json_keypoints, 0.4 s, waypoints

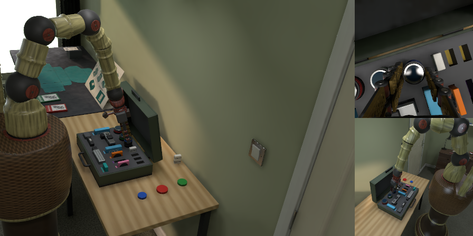R 570 118 126, 25 -10 -96, -37 -93 0, 43. Base. Camera -273 -1370 1209, 54 69 -48, 82 -57 10
{"arm": {"points": [540.7, 129.8, 241.4, 581.7, 146.9, 125.7, 558.6, 88.8, 125.8]}, "base": [0.0, 0.0, 0.000]}

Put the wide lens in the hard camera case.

{"arm": {"points": [542.5, 129.6, 240.6, 582.0, 143.0, 124.8, 561.7, 92.1, 124.9]}, "base": [0.0, 0.2, 0.000]}
